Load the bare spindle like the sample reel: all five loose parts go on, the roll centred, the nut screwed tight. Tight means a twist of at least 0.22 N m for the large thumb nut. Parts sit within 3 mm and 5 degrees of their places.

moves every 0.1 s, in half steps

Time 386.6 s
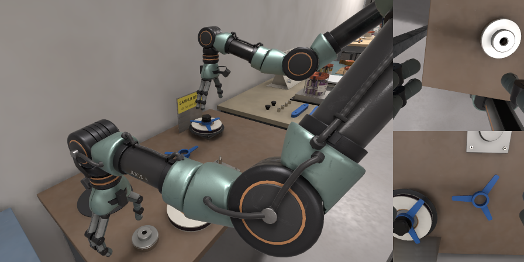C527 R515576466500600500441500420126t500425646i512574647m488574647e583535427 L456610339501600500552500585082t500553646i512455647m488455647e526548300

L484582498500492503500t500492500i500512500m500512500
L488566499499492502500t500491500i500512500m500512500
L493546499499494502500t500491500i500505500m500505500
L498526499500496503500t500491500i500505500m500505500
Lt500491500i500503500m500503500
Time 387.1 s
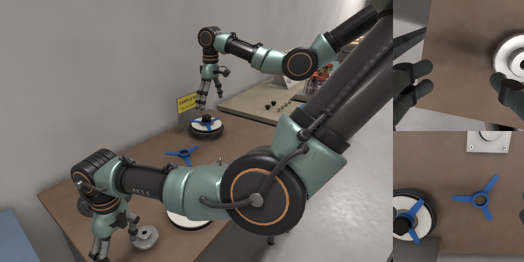C527 R515576466500600500441500420126t500425646i512574647m488574647e583535427 L453624339500600500548500588057t500541646i512466647m488466647e525548307

Lt500500499i500502499m500502499
Lt500494499i500508499m500508499
Li500501500m500501500
L502498501t500495500
Li500499500m500499500 B501500500
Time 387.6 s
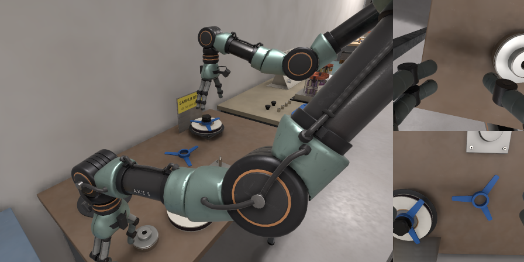C527 R515576466500600500441500420126t500425646i512574647m488574647e583535427 L453624338500600500548500588047t500534645i512470647m488470647e525548306

Lt500498500i500499500m500499500 B506499498
B516497494
B528495490
B539493486
B548492483
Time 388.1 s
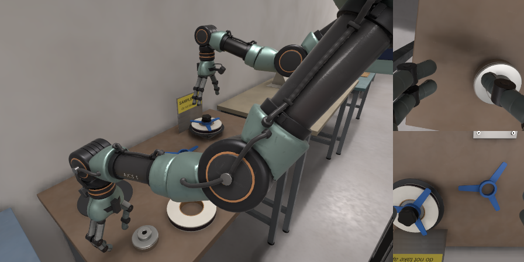C527 R511575477500600500438500421126t500425646i512574647m488574647e578535436 L445623352499600500551500586046t500533645i512469647m488469647e517548317

B553491481
B557490479
B557489479
B555490480
L507494495500500500500 B552490481
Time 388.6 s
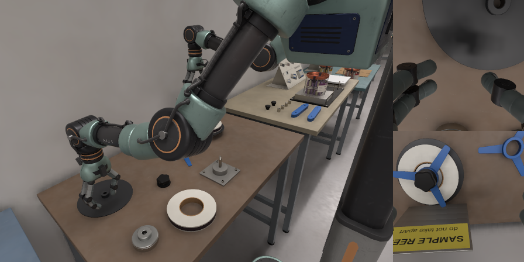C527 R500576507500600500433500426126t500425646i512574647m488574647e564535459 L425624387500600500557500582046t500533645i512469647m488469647e495548345

B545492483
B537494487
B527496490
B515497494
hold
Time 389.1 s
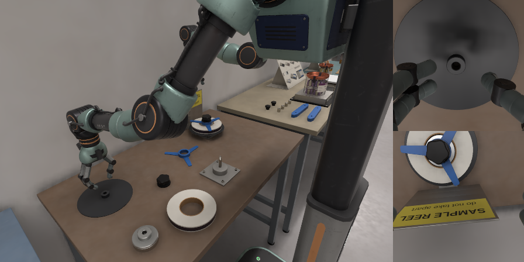C527 R496576523500600500430500429126t500425646i512574647m488574647e558536474 L416624406500600500560500580046t500533645i512469647m488469647e483548363

hold
hold
hold
hold
hold
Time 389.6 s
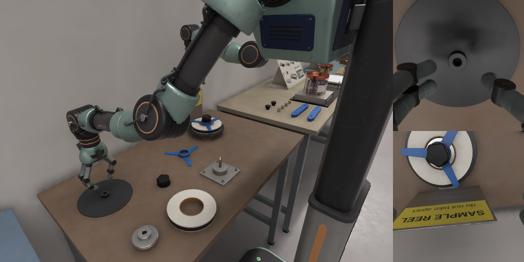C527 R496576522500600500430500429126t500425646i512574647m488574647e558535474 L417624405500600500560500580046t500533645i512469647m488469647e483548363

hold
hold
hold
hold
Lt500498500i500502500m500502500
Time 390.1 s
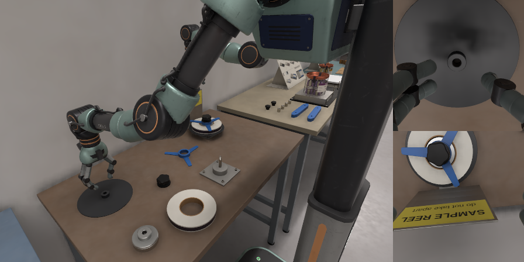C527 R496576522500600500430500429126t500425646i512574647m488574647e558535474 L417624405500600500560500580046t500533645i512469647m488469647e483548363

L504502501t500497500
L507504498t500498500
L508508496t500497500i500503500m500503500
L505506497t500499500i500500501m500500501
L506508499i500499500m500499500
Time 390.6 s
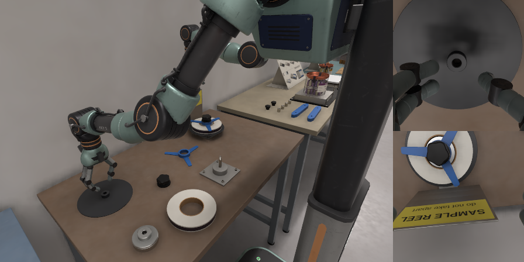C527 R496576522500600500430500429126t500425646i512574647m488574647e558535474 L417626404500600500560500580041t500529645i512472647m488472647e484549363

L503508500t500501500i500499500m500499500
L503510500
L502508501
L504508501
L504508501
